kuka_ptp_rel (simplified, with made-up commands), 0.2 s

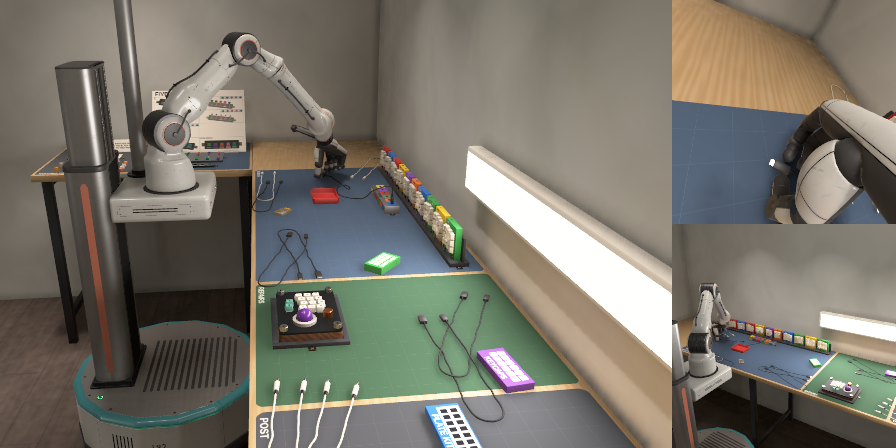R joints -31 43 93 56 30 -86, 585 445 -3, -13 9 -99, 53 85 1, 10, tips 24 44 154, 25 89 156, 9 62 105, -14 57 93, -30 55 84. Torso joints 498. Base. Camera 351 -1863 659, 12 93 -35, 99 -12 1

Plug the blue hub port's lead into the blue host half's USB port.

PTP_REL {A1 0.00, A2 0.02, A3 -0.03, A4 -0.04, A5 0.01, A6 0.05}
GRIP(2.6)
SET_thumb({thumb_x 1.6, thumb_y 5.0, thumb_z -2.5})
SET_index({index_x 1.0, index_y -5.2, index_z -2.2})
SET_middle({middle_x 0.3, middle_y -1.4, middle_z -4.8})
SET_ring({ring_x 0.0, ring_y 0.0, ring_z -4.0})
SET_little({little_x 0.6, little_y 0.0, little_z -4.0})
